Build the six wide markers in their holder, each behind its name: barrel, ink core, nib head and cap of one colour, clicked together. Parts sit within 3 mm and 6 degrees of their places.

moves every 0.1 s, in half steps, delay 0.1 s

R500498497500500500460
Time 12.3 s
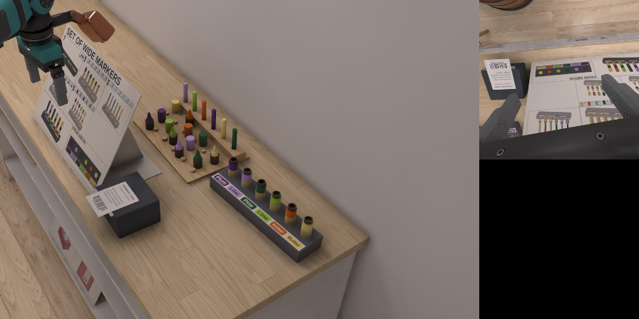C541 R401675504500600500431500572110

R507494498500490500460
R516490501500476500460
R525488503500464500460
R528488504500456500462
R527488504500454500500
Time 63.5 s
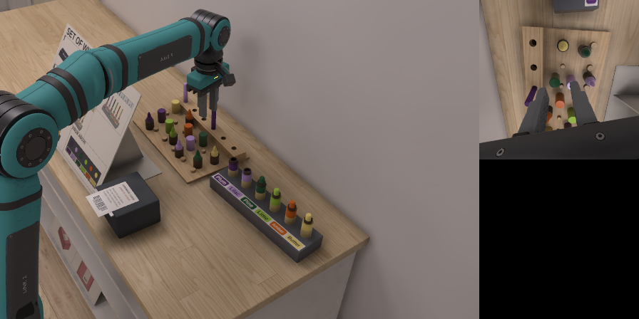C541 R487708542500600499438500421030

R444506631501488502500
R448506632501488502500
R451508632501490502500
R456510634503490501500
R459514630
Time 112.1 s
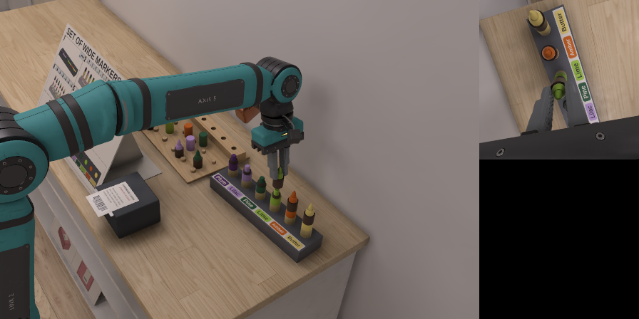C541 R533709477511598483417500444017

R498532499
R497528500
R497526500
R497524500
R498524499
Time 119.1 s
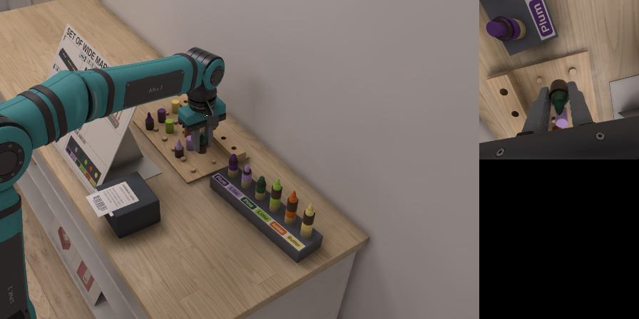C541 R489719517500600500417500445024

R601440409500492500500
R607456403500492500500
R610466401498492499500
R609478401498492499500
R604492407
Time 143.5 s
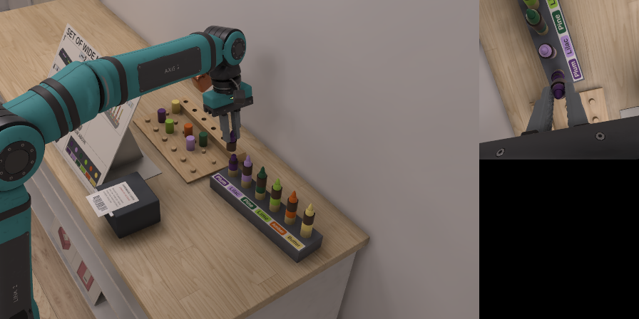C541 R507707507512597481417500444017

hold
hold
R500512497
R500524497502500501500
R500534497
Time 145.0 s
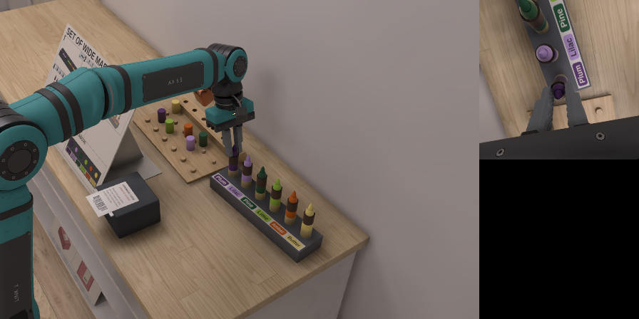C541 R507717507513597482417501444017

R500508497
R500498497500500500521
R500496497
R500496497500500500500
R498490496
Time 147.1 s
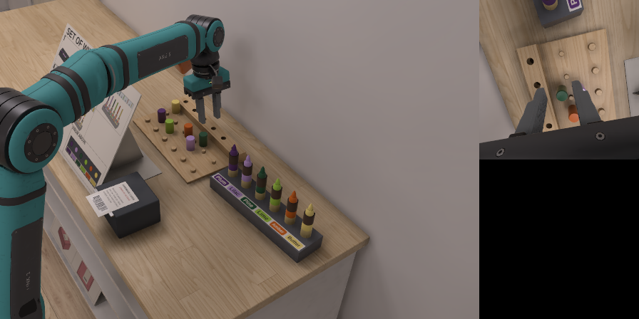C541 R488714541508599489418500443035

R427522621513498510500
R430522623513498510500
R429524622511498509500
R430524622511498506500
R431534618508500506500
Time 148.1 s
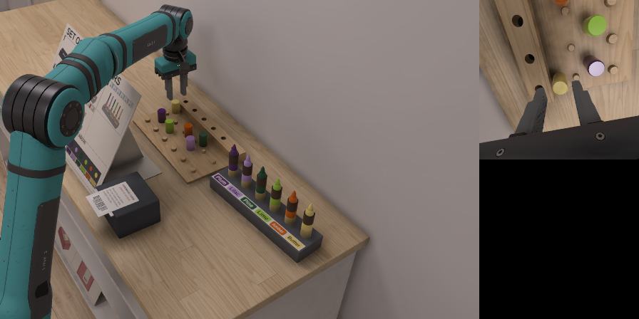C541 R464728583500600499419500442035

R496504502
hold
hold
hold
R502512497
R502526497
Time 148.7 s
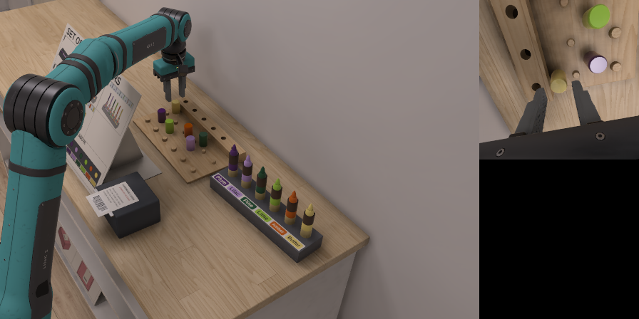C541 R464729583500600500419500442035

R502534497
R500530497
R500518497
hold
R500500497
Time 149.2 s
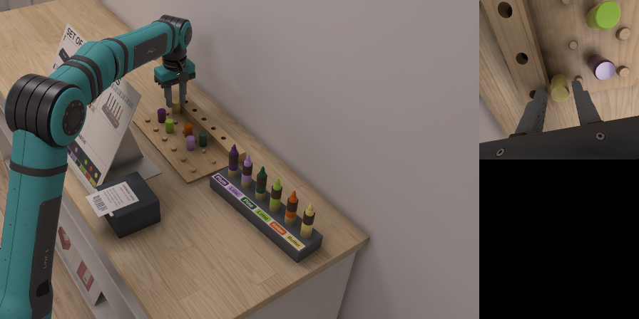C541 R464735583500600500419500442035

R500498497500500500465
hold
hold
hold
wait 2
R498468499
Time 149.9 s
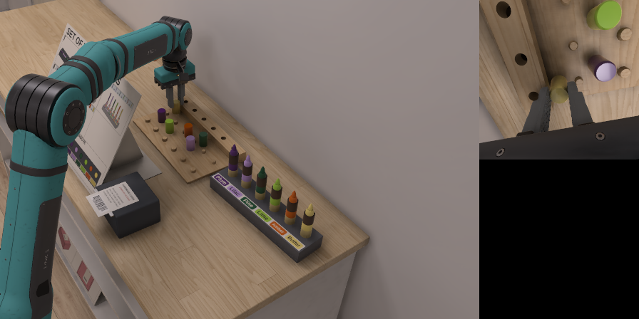C541 R464735583500600500419500442024

R500436497
R502396494
R508376486
R521370468
R534378446
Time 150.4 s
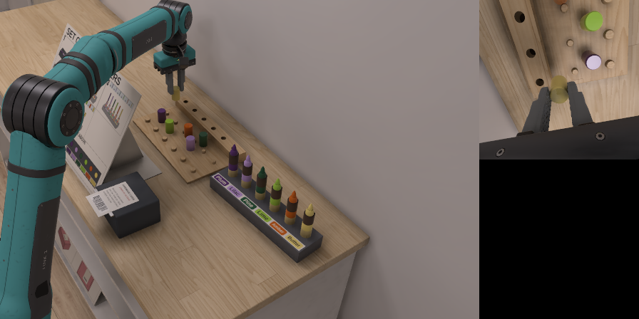C541 R465718582500600500419500442024

R552402421500498500500
R565428402
R575454389
R577472383500498500500
R578482379
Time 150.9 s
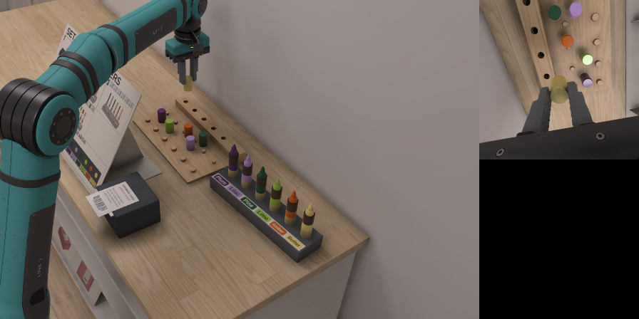C541 R478704563499600500419500441024

R580488377
R582488379500498497500
R582488379500496497500
R582490379
R580490377
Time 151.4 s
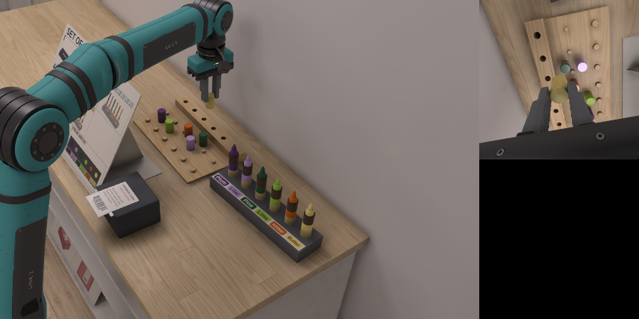C541 R494702539500600500421500439024

R581490378500498500500
R580488380500496500500
R580488380
R579488379
R581490378498498499500
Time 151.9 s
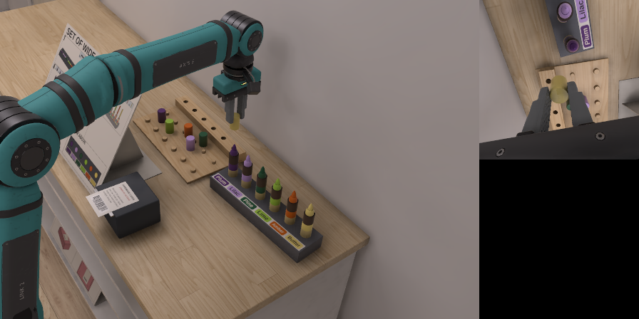C541 R510700515500600501422500438024

R581490378
R581490378498496499500
R579490379
R580490379
R581492380498498499500
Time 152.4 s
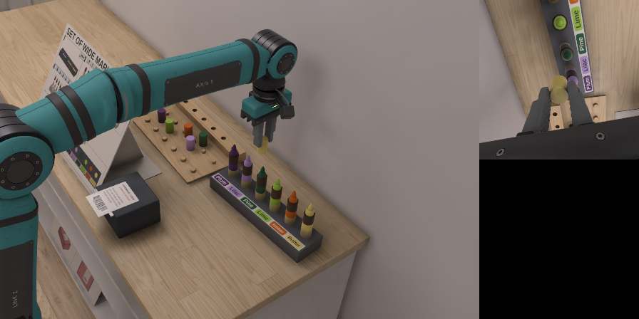C541 R527698491500600501423501436024

R581492380
R581494380498498499500
R579498381
R577502384500498500500
R564508402
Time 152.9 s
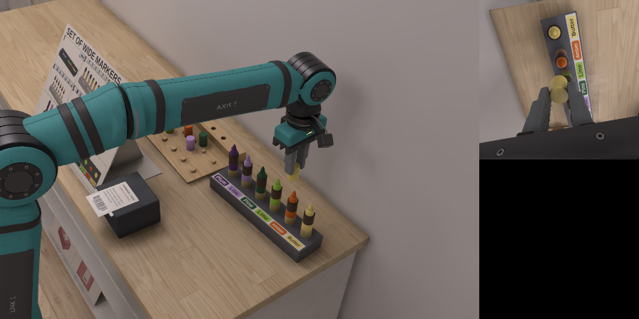C541 R543698467500600501424500435024

R549512424
R529510454
hold
hold
hold
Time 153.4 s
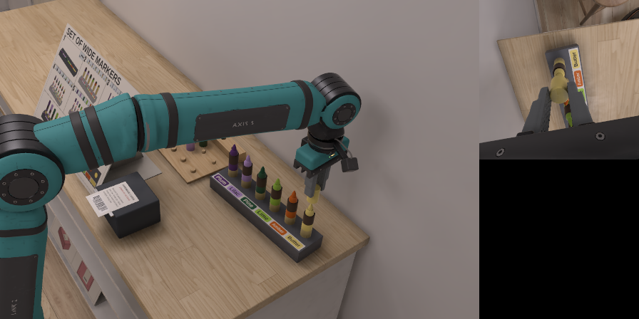C541 R550700457500600501424500435024

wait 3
R497496503
hold
hold
R497498500
hold
hold
R497512500
R497524500
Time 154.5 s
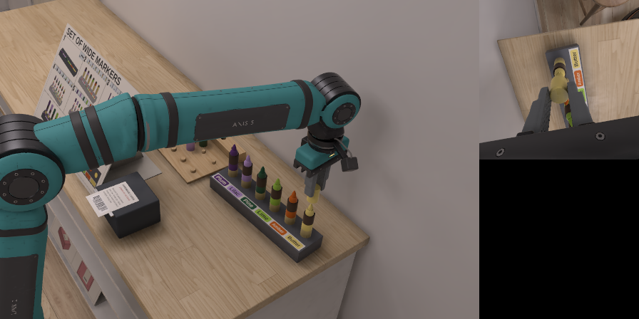C541 R550700458500600501424500435024

R497534500
R497534500
R497532500
R497526500
R497524500
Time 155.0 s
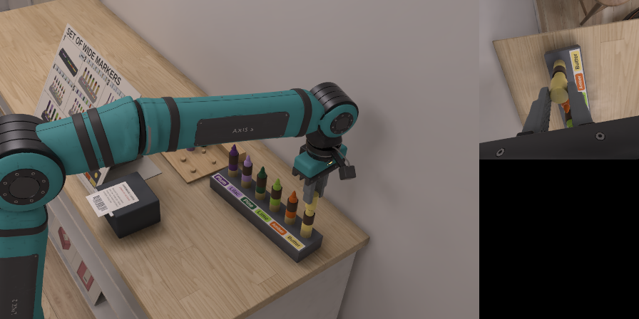C541 R550707458500600501424500435024

R497522500
R498522499
R498522499
R498522499
R497526500
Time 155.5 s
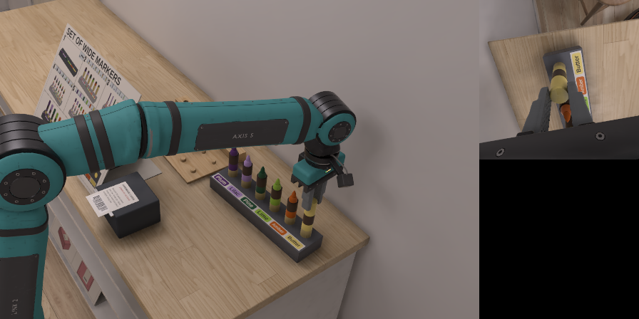C541 R550710458500600501424501435024

hold
R499526502499500502500
hold
hold
hold
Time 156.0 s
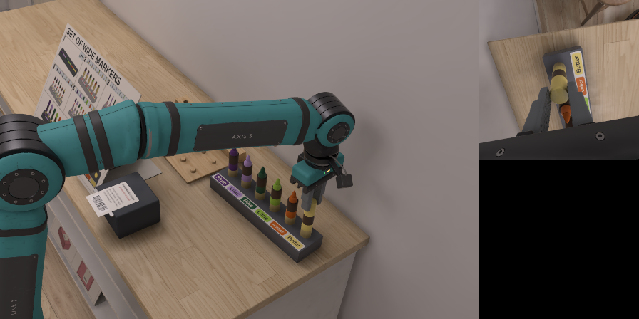C541 R549711458500600500424501435024

R498522499
R498516499
R498502499
R498496499500500500514
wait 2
R496494499
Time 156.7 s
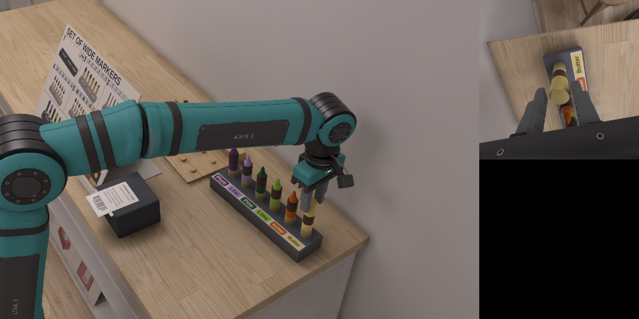C541 R550711458500600500424500435038

hold
hold
hold
R497466500
R496436502
R488410514
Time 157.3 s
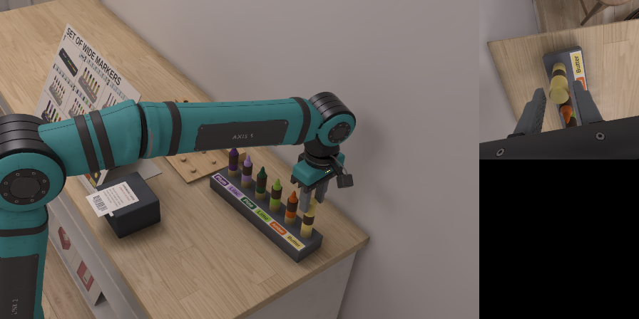C541 R550709458500600500424500435038

R474408530
R452430559
R431456586
R417486606500502500500
R410508615
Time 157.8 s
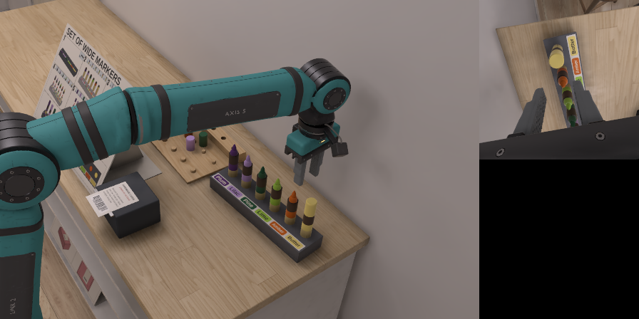C541 R542695467500600500424500435038

R408522616
R409528617500502500500
R408530616
R409530614
R409530614502504501500
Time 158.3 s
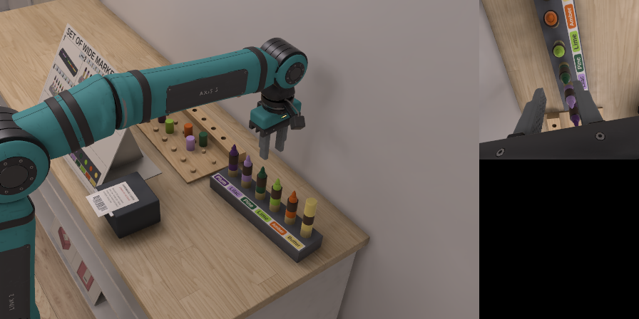C541 R524700491501600499423500436038

R409530615
R410532615
R408530616502502501500
R408532616502502501500
R409532616
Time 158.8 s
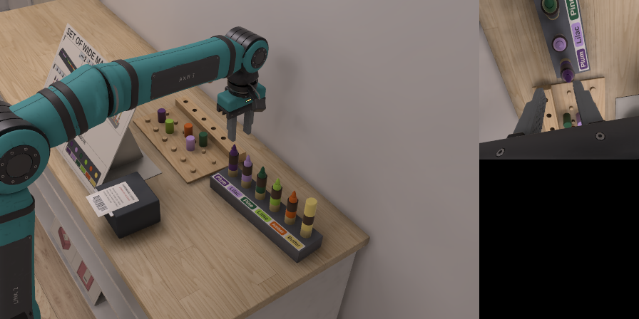C541 R506706514500600499422500438038

R410532615502502501500
R410532613
R412538611502504501500
R413544610
R418556606
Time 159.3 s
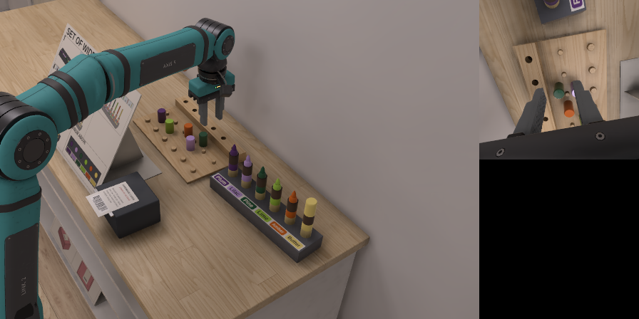C541 R488713537500600499421500439038

R423566597
R441570574
R461566548
R480546523
R491524508
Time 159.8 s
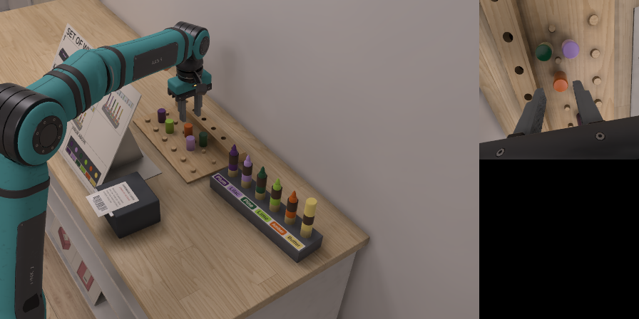C541 R476727554500600500420500439038

hold
hold
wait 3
R501496496
R502496494
hold
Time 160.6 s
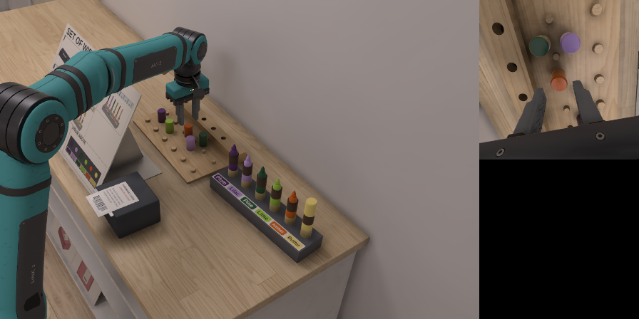C541 R475729555500600500420500439038

hold
hold
hold
R500512497
R500528497
R500536497
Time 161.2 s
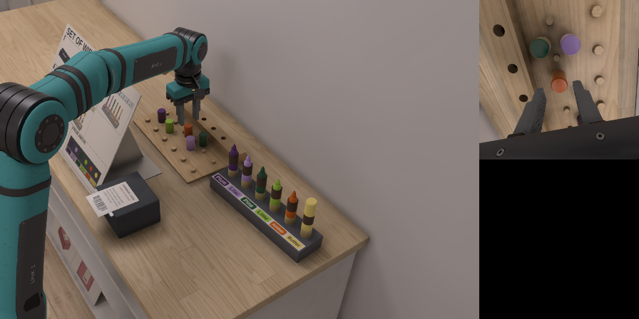C541 R475730554500600500420500439038

R500532497
R500518497501500498500
R500508497
hold
R500498497500500500462
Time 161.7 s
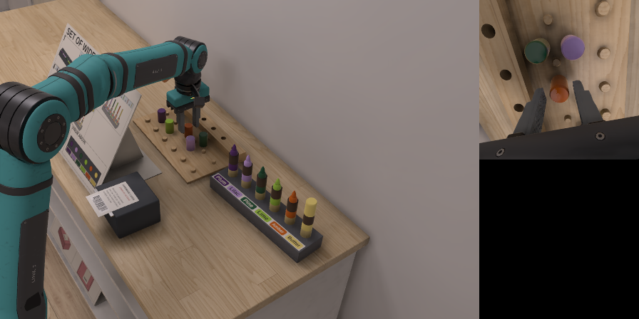C541 R475735554500600500420500439038

hold
hold
hold
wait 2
R500466497
R502434494
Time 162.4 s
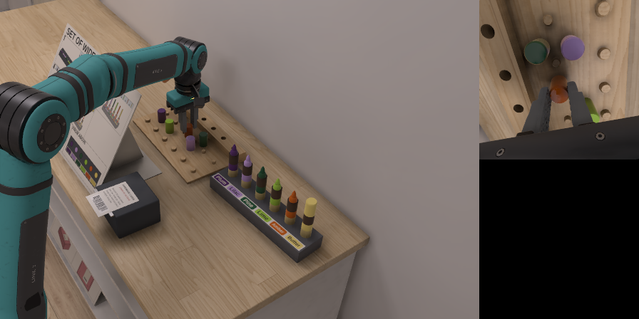C541 R475735554500600500420500439024

R509396484
R518376473
R534374453
R547380435
R561398416
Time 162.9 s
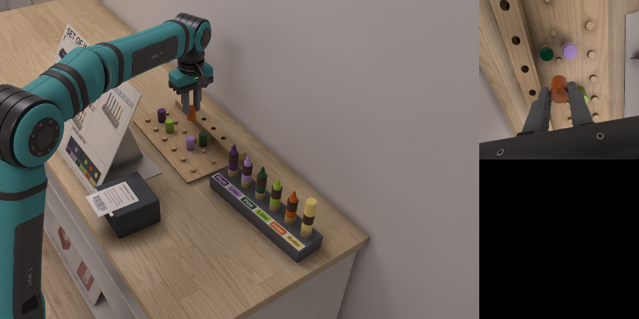C541 R480713548500600500420500439024

R572420402500498500500
R579440392
R584458386498496499500
R587470383
R587478380
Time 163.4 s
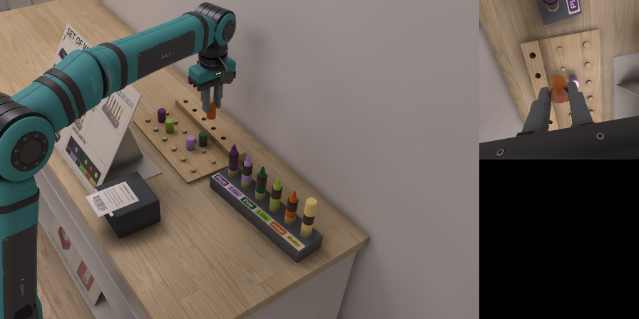C541 R496701528500600500422500438024

R590482380498498499500
R588482379500496500500
R587482380
R588482381498496499500
R589482381
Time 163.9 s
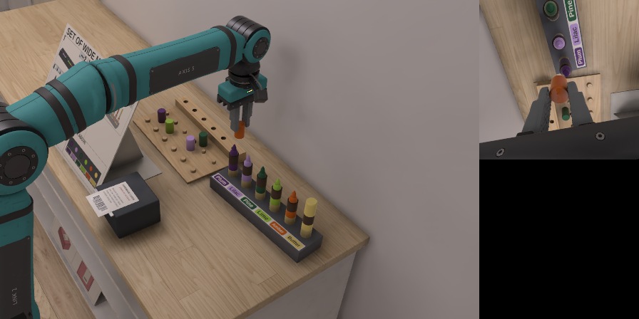C541 R513697504499600501423500436024

R588484380498496499500
R587486380
R587490380
R587496382498498499500
R583506387
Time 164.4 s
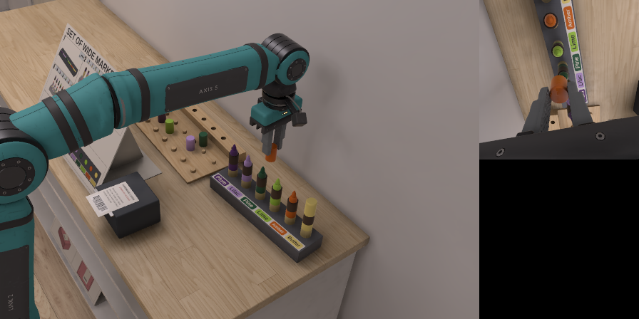C541 R531695480500600501424500435024

R568520408
R547530433
R526528464
hold
hold
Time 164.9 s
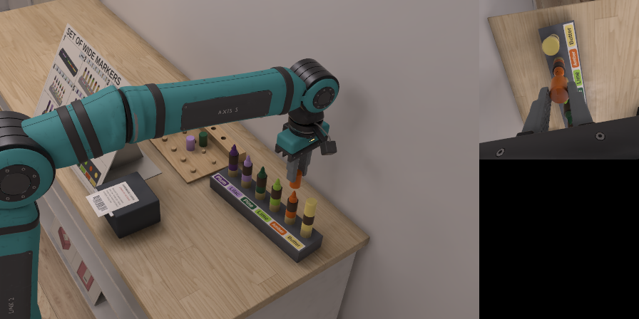C541 R541700467500600500424500434024

hold
R498498499
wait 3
R497498500
hold
hold
R496512502
R496524502
R496534502
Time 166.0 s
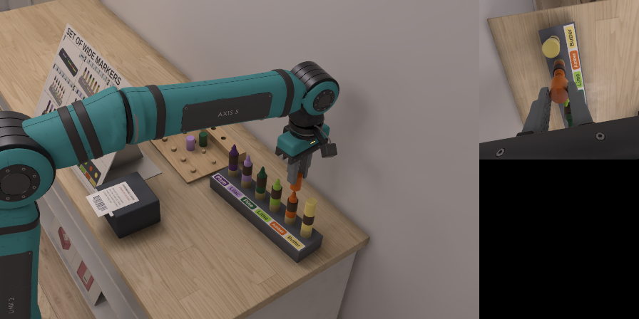C541 R541702467500600500424500434024

R497534500
R497532500
R498526499
R498524499
R498522499
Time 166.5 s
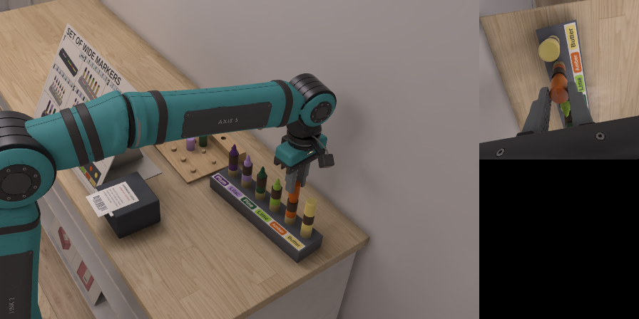C541 R541708467500600500424500434024

R497522500
R497520500
R497520500
R498526499
R500528500
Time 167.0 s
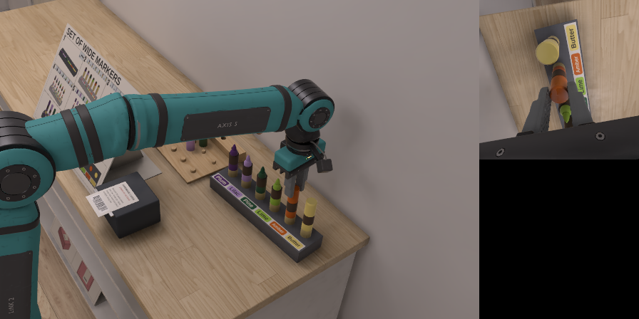C541 R541711467501600500424501434024

hold
hold
hold
hold
R497508500
R497498500500500500514
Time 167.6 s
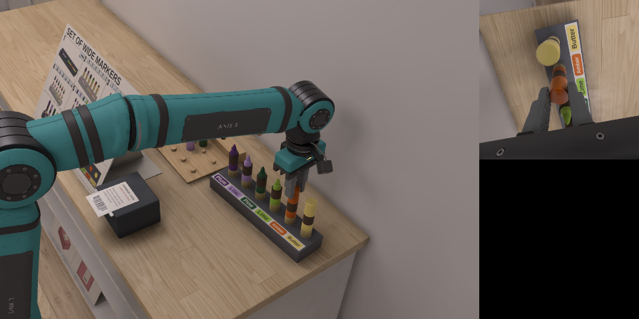C541 R541711467501600500424500434024

R497496500
hold
hold
hold
R498496499
